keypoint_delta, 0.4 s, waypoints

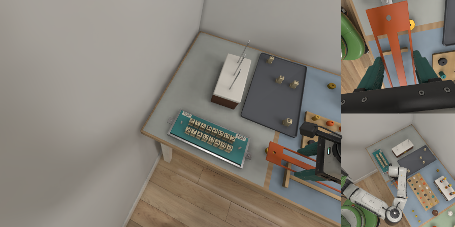R 363 453 66, 0 100 0, 44 0 90, 58. Base. Head 11 64. Camera 1351, 0 90 43, 100 0 0

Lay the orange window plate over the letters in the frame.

R364500566503500510495499493 B500500500 E501500
